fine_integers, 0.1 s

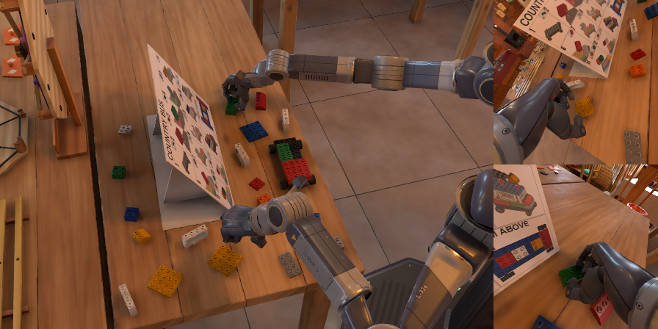R 760 -217 15, 17 26 -95, 84 -54 0, 16, tips 18 25 106, 18 68 107, 6 44 72, -10 40 64, -21 40 57. L 522 260 107, 0 0 -100, -98 18 0, 21, tips 16 -21 106, 17 -72 108, 6 -43 74, -10 -40 66, -22 -39 60. Base. Camera 272 844 1129, 25 -59 -77, -92 -38 0
76021,-21658,1487,-25990,-14169,-4195,1576,1752,2492,10607,1791,6751,10750,647,4385,7153,-974,4005,6371,-2092,3977,5733,52228,25980,10686,20164,-24070,-66,2137,1616,-2144,10616,1665,-7232,10775,618,-4330,7398,-1026,-3988,6614,-2173,-3883,5970,0,0,0

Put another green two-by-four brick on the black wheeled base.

76027,-21642,1305,-25994,-14164,-4179,111,1644,2767,10494,1790,6102,10550,647,4385,6937,-974,4113,6168,-2095,3978,5527,52278,25989,10652,20164,-24070,-63,2134,1619,-2127,10616,1623,-7201,10768,620,-4346,7366,-1033,-4009,6545,-2149,-3967,5926,-10,16,1
